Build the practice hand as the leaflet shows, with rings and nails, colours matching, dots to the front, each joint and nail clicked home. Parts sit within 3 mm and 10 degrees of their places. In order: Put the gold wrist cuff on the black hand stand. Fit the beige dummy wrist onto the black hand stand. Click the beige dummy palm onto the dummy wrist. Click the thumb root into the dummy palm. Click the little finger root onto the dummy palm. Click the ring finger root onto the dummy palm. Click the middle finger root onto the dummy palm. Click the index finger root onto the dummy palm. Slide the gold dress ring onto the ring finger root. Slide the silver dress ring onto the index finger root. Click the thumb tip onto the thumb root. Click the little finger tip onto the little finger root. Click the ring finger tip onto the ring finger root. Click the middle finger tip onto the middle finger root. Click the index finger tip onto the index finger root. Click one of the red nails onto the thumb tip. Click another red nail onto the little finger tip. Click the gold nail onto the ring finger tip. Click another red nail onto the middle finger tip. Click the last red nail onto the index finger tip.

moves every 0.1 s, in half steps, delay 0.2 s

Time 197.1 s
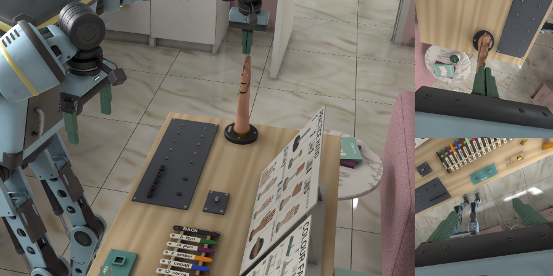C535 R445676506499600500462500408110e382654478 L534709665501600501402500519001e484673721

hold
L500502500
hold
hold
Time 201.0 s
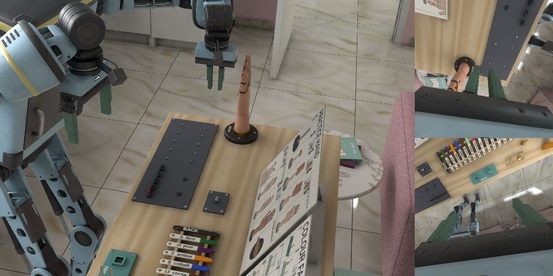C535 R445676506499600500462500408110e382655478 L508726631501600501402501519018e493680704

L446556433
L447554431
L449552433499502501500
L447552431
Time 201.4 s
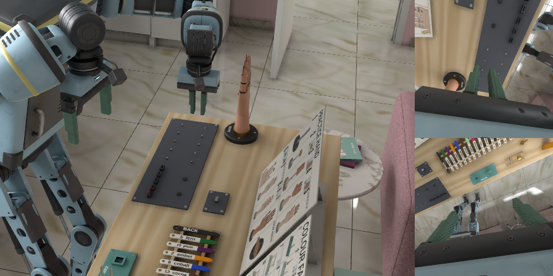C535 R445676506499600500462500408110e382654478 L496738616501600501402501519018e495688690

L446554433e501530429
L447554431
L447554431
L447554431
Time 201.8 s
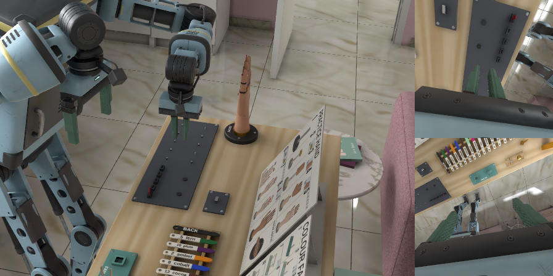C535 R445676506499600500462500408110e382654478 L484750601500600501402500520018e496695674

L446554433
L449550436
L460540447
L471528464
